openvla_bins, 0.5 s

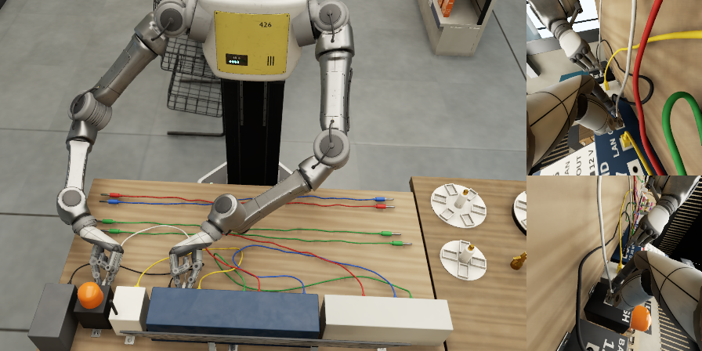R -423 283 1315, -4 97 -23, 100 4 -1, 0, tips 16 38 134, 20 60 137, 7 49 67, -11 47 60. L -212 293 1313, -5 97 -23, 100 5 -1, 0, tips 17 -39 135, 17 -61 136, 7 -48 68, -11 -47 60. Base. Camera 1246, 3 -65 -76

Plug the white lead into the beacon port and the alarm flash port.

128 130 126 128 128 128 0 129 134 125 129 121 124 128 128 128 128 128 128 129 130 127 128 128 128 0 128 119 124 130 135 123 128 128 128 128 128 128 128 128 128
